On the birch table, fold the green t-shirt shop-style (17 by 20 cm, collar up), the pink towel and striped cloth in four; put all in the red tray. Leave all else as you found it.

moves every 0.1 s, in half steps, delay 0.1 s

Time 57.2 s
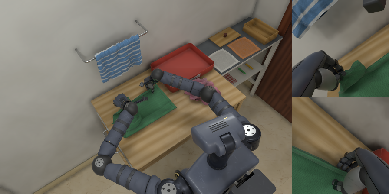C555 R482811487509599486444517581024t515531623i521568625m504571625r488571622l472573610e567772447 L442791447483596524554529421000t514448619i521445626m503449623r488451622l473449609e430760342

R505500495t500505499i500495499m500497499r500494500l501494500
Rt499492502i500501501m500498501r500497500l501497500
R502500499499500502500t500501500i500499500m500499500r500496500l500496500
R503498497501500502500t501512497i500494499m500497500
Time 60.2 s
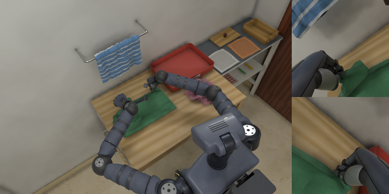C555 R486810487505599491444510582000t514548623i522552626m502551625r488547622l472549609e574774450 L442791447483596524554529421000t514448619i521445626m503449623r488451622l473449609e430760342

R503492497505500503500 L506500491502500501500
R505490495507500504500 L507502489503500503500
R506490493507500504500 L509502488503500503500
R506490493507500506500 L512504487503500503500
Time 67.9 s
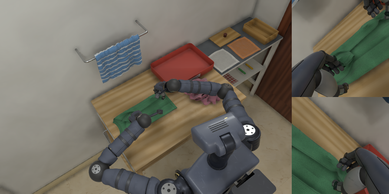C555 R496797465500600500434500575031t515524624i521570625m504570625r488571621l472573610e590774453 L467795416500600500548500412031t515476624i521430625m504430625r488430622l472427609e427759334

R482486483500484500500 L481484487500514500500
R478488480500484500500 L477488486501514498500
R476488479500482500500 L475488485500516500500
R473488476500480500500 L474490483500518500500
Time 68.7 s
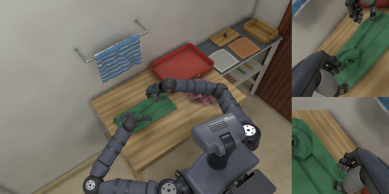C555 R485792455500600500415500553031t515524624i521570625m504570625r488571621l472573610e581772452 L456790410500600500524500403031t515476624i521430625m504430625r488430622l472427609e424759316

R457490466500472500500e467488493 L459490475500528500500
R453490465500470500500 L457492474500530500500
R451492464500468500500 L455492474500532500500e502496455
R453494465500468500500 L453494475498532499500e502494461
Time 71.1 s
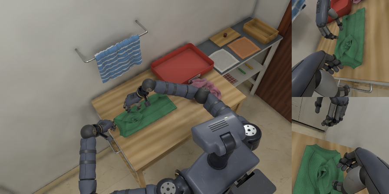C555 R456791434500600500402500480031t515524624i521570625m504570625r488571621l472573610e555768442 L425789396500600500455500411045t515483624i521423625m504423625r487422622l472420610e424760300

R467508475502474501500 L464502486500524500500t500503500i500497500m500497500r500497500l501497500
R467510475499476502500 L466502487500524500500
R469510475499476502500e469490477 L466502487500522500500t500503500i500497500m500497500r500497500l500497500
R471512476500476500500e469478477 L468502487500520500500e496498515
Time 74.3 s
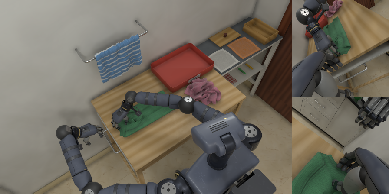C555 R439812422500600500418500443028t515526624i521568625m504569625r488567622l472569610e534763424 L407790389501600500423500437059t515490624i521416625m504416625r487415622l472413610e424760311

R505504505t503530489i499484495m500491497
R505504505t505539481i499478492m500488495r500497500l500497500
R505500503t504528486m500490497r500497500l500497500
R506498502t502517492i500487496m500493499r500496500l500496500
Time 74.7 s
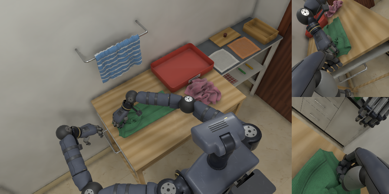C555 R440812423500600500418500443000t517552615i521558622m504557621r488563621l473565610e535763425 L407790389501600500423500437059t515490624i521416625m504416625r487415622l472413610e424760311

R505498503t502512494r500496500l500496500
R505500503t499482509i500505503m500506504r500499500l500499500
R505500503t499480508i499503502m500506503r500502500l500501500
R505500503t499484507i499501502m500503503r500501500l500501500
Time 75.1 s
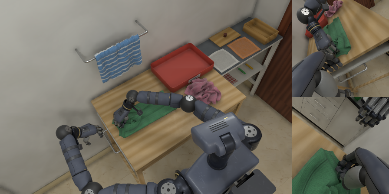C555 R441812424500600500418500443007t516538623i521560625m504560625r488561621l473562610e537764427 L407790389501600500423500437059t515490624i521416625m504416625r487415622l472413610e424760311

R505500503t499493502m500500501
R505500503t499499501i500497500m500497500r500497500l500498500
R505502503t501509498i500495498m500498499r500493500l500493500
R505502503t502518494i500491496m500496498
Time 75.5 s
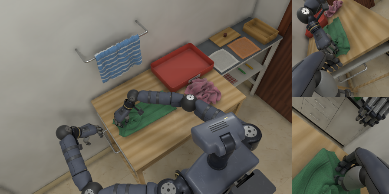C555 R442812424500600500418500443005t515537624i521557625m504558625r487558622l472560610e538764428 L407790389501600500423500437059t515490624i521416625m504416625r487415622l472413610e424760311

R505500503t503526488i499487494m500494497
R505500503t503525487i499487494m501493497
R505500503t505529482i499482492m501493497
R503500503t506528482i499481491
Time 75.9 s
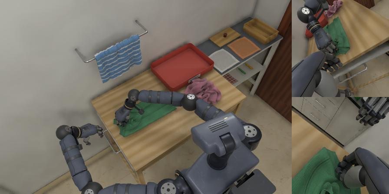C555 R443812425500600500417500444000t514550620i519556624m505554623r488554621l472556610e539764429 L407790389501600500423500437059t515490624i521416625m504416625r487415622l472413610e424760311

Ri500479491m500493497r500499500l500499500
R502498501t507527483i501478490
Rt506526483m500492496r500498500l500499500
Rt501491505i500499501m500500502r500497500l500496500
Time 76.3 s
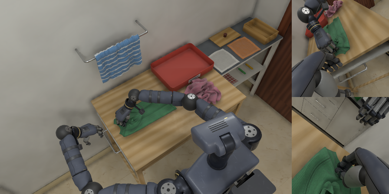C555 R443812425500600500418500443000t514552619i520555624m504554623r488553622l472555610e539764429 L407790389501600500423500437059t515490624i521416625m504416625r487415622l472413610e424760311

Rt501492505i501498501m500499502r500495500l500494500
Ri501496501m500498502r500495500
Rt501499502i500493499m500496500
Rt501501501i499492498m500495500
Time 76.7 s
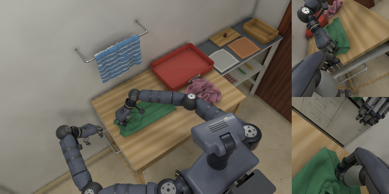C555 R443812425500600500417500444000t514545624i522554627m504553626r487548622l472549610e539764429 L407790389501600500423500437059t515490624i521416625m504416625r487415622l472413610e424760311

R500502500m500494500
Rt502510496i499490497m501496498
Rt504528487i498481492m501492495
Rt507541475i496473486m502488492
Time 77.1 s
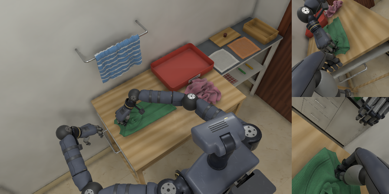C555 R443812425500600500418500443000t513546624i521551626m504550626r488547622l472549610e539764429 L407790389501600500423500437059t515490624i521416625m504416625r487415622l472413610e424760311

Rt508541474i497474486
Rt509538475
Rt509535477
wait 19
R502496501
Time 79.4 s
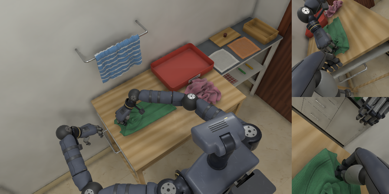C555 R443812425500600500418500443000t512553622i521548625m502550625r488547622l472549610e539764429 L407790389501600500423500437059t515490624i521416625m504416625r487415622l472413610e424760311

R502492501499500502500
R502488501
hold
hold
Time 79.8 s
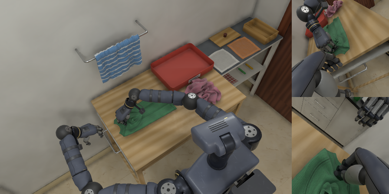C555 R443810425499600500418499443000t512553622i521547625m502550625r488547622l472549610e540763430 L407790389501600500423500437059t515490624i521416625m504416625r487415622l472413610e424760311

hold
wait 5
R500496500501502498500t508530481i497480489m503489494r500501500l500501500
R498492499503502497500t505515492i498490495m503494496r500503500l500503500
R498490499503502497500t503492501i500505500m502503499r500506500l500509500
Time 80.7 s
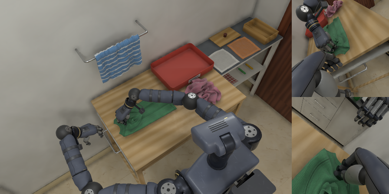C555 R443810425500600500417501444000t512552622i521548625m501550625r488548621l472550610e539763430 L407790389501600500423500437059t515490624i521416625m504416625r487415622l472413610e424760311

R498492499503504497500t503488503i500505501m502503500r499506500l500506500
R498494499503504497500t504483503i501510501m501507500r500508500l500510500
R496494499503502497500t503486503i500507501m501503500r500505500l500504500
R496496499503502497500t503483503i500511501m501507500r500508500l500507500
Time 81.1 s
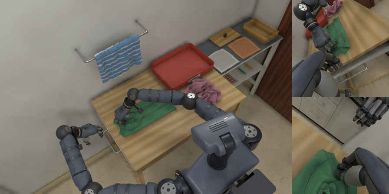C555 R443808425503600502416504446002t514540623i521556625m503557625r487557621l472560610e538761428 L407790389501600500423500437059t515490624i521416625m504416625r487415622l472413610e424760311

R496496499503504497500t502492502i500505501m501503500r500504500l500502500
R499498498503504497500t500493501i500506500m500506500r500506500l500505500
R499498498503504497500
R497498497503502497500t500495500i500505500m500505500r500505500l500505500
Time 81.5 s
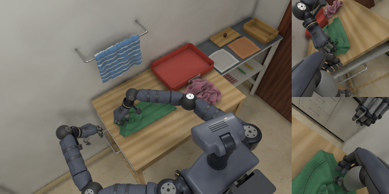C555 R442808425506600504415507449015t515532625i521562625m504562625r487563621l472565610e537760427 L407790389501600500423500437059t515490624i521416625m504416625r487415622l472413610e424760311

R494498498503502497500i500503500r500502500l500503500
R494500498503504497500t500496500i500504500m500504500r500504500l500504500
R497500497503504497500
R497502497503504497500t500495500i500504500m500504500r500504500l500504500
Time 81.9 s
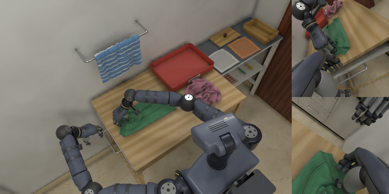C555 R441808424508599506414510451024t514528625i521566625m504567625r487567621l472569610e534758424 L407790389501600500423500437059t515490624i521416625m504416625r487415622l472413610e424760311

R497502497503504497500i500503500r500503500
R495502497503502497500t501495500i500505500m500504500r500504500l500505500
R495502497503502497500m500503500
R497500497i500502500
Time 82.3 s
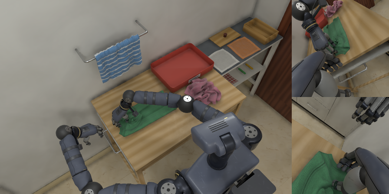C555 R440808424511599508413514453033t515523625i521571625m504571625r487571621l472574610e532758422 L407790389501600500423500437059t515490624i521416625m504416625r487415622l472413610e424760311

Rt500499500r500501500
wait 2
R500500500
hold
R500504500
R501506498
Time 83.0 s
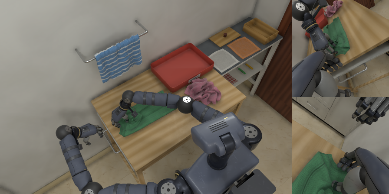C555 R440808424511599508413514453035t515522625i521572625m504572625r487572621l472575610e532758421 L407790389501600500423500437059t515490624i521416625m504416625r487415622l472413610e424760311

R499508498
R498510499
R498512499
R500512500
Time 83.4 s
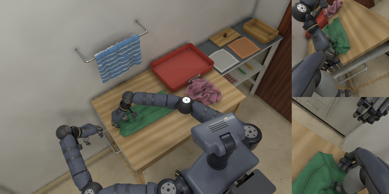C555 R440810423512599508413514453035t515522625i521572625m504572625r487572621l472575610e531759420 L407790389501600500423500437059t515490624i521416625m504416625r487415622l472413610e424760311

R500508500
R500506500
hold
hold
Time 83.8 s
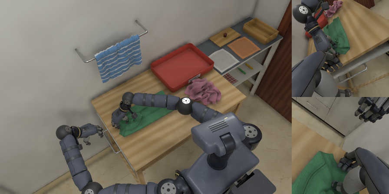C555 R439811423511599508413513453034t515522625i521571625m504571625r487572621l472575610e531760420 L407790389500600500423500437059t515490624i521416625m504416625r487415622l472413610e424760311

Rt500501500r500499500
R503504503t500505499i500499500m500499500r500494500l501494500
R505504503t501515497i500494499m500497499
R507504504t502528491i500487497m500493498
R507504504t504537484i500480494m500489497r500498500l500497500
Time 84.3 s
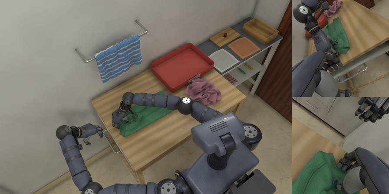C555 R440812424511599508413514453007t516542619i521561623m504567624r487566621l473569610e532760421 L407790389501600500423500437059t515490624i521416625m504416625r487415622l472413610e424760311

R505502503t504530485i499482494m501489497r500497500l500497500
R505500503t502516492m501491498r500496500l500495500
R505500503t502508497i499489497r500495500l500495500
R505500503t501504499i500490497m500498501r500495500l500495500
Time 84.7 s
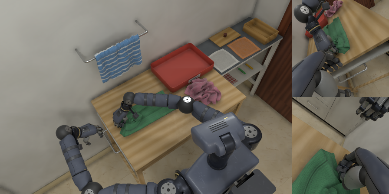C555 R441812424511599508413514453000t516553616i520559623m505557622r487563622l473564610e533760423 L407790389501600500423500437059t515490624i521416625m504416625r487415622l472413610e424760311

R505500503t501501501i500491498r500495500l500496500
R506500502t500497503i500494499m499500502r500496500l500496500
R504500501t500494504i500496500m500501502r500497500
Rt500493504i500497500m500501501r500497500l500497500
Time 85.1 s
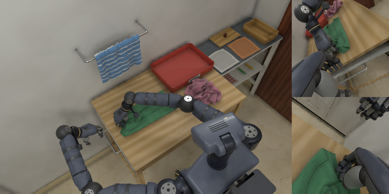C555 R442812425511599508413514453000t515548619i520558624m504557624r487557622l472559610e534760424 L407790389501600500423500437059t515490624i521416625m504416625r487415622l472413610e424760311

Rt500493504i500498500r500497500l500497500
Rt500494503i500499500
Rt500495502m500500501
Rr500499500l500499500
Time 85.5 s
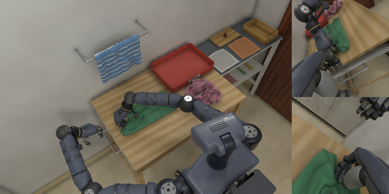C555 R442812425511599508413514453001t515540623i520556624m504557625r487554622l472556610e534760424 L407790389501600500423500437059t515490624i521416625m504416625r487415622l472413610e424760311

Rt500497501i500501501r500499500
hold
Rt500498501r500499500l500499500
Rr500499500
hold
Rr500499500l500499500
hold
R498502499t500499500r500501500l500501500
R495502497t500498500r500503500l500503500
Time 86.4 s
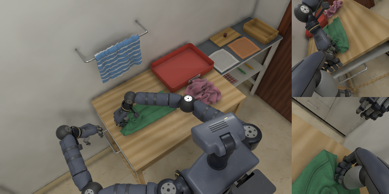C555 R442812425511599508413514453003t515539624i520556625m504557625r487553622l472555610e534760424 L407790389501600500423500437059t515490624i521416625m504416625r487415622l472413610e424760311

R491502494t500491500i501508500m500506500r500511500l500507500
R489500493t500493501i501507501m500505501r500506500
R491500494t500492500i501511501m500508500r500510500l499510500
R493500496499500502500t500498500i500507501m499504500r500503500l500505500
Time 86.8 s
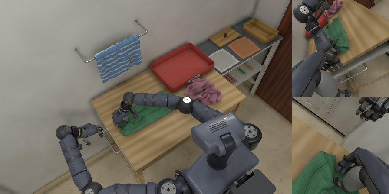C555 R440812424512599508413514453015t515531625i521560625m504562625r487561622l472562610e532760421 L407790389501600500423500437059t515490624i521416625m504416625r487415622l472413610e424760311

R493500496498498501500t500496500i500510501m499507500r500506500l501507499
R492500498t500499500i500507501m500501500r500501500l501502499
Rt500497500i500508501m500502500r500503500l500504500
R496500501499498502500l500502500
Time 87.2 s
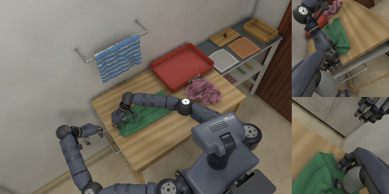C555 R439811423511599507413513452024t515528624i521567625m504566625r487566622l472568609e530760419 L407790389501600500423500437059t515490624i521416625m504416625r487415622l472413610e424760311

R498498501t500497500i500507500r500503500l500502500
R497498503499498502500i500505500m500501500l500501500
R497496503499498504500m500501500l500501500
R498494501497498505500t500499500m500502500r500501500l500502500
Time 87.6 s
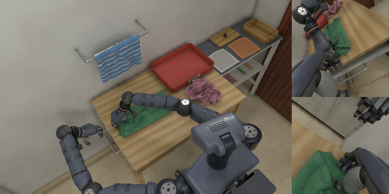C555 R438811423509599506414511450030t515526624i521574625m504568625r487569622l472570609e530760418 L407790389501600500423500437059t515490624i521416625m504416625r487415622l472413610e424760311

R501492504495498505500t500499500i500497500
R501490504494498507500i500498500
R501490504496498507500t500499500i500496500
R501492504496498507500
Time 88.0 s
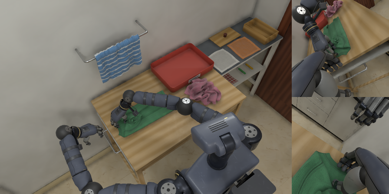C555 R438809424504600503414505449030t515525624i521571625m504569625r487569622l472572609e532761421 L407790389501600500423500437059t515490624i521416625m504416625r487415622l472413610e424760311

R501494504497498505500
hold
R500498500
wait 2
R500500500
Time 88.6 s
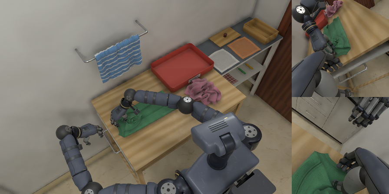C555 R438808425502600501414502448030t515525624i521570625m504569625r487569622l472572609e533761422 L407790389501600500423500437059t515490624i521416625m504416625r487415622l472413610e424760311

R499500498
R495502495498498501500
R495506495
R495508495499498502500
R497508497
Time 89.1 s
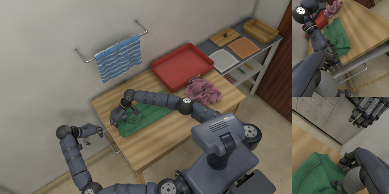C555 R437809424501600500415501447030t515525624i521570625m504569625r487569622l472572609e532762421 L407790389501600500423500437059t515490624i521416625m504416625r487415622l472413610e424760311

R499510498
R500512500
R500512500
R500512500
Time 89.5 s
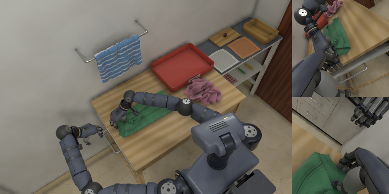C555 R436811423500600501415501447030t515525624i521570625m504569625r487569622l472572609e532763420 L407790389501600500423500437059t515490624i521416625m504416625r487415622l472413610e424760311

R500510500
hold
hold
hold
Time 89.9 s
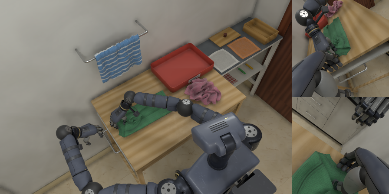C555 R436812423500600501415501447030t515524624i521569625m504569625r487569622l472572609e531763420 L407790389500600500423500437059t515490624i521416625m504416625r487415622l472413610e424760311

R501508502t501504500i500498500m500499500r500495500l500495500
R503508503t502516496i500492498m500496499
R505508503t503530490i499484496m501492498
R505508503t505539481i499479492m501489496r500497500l500497500
Rt504529485i499483494m500490497r500497500l500496500
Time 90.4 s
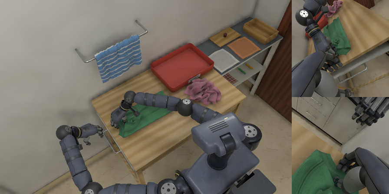C555 R437813424500600501415501447002t517544619i520559623m504564623r487565622l472567609e532764421 L407790389501600500423500437059t515490624i521416625m504416625r487415622l472413610e424760311

R503502503t503517492i500486495r500496500l500496500
R503504503t502510496i500487496m500497500r500496500l500496500
R503504505t502508497m500498501r500496500l500496500
R505504505t501503499i500489497r500496500l500496500
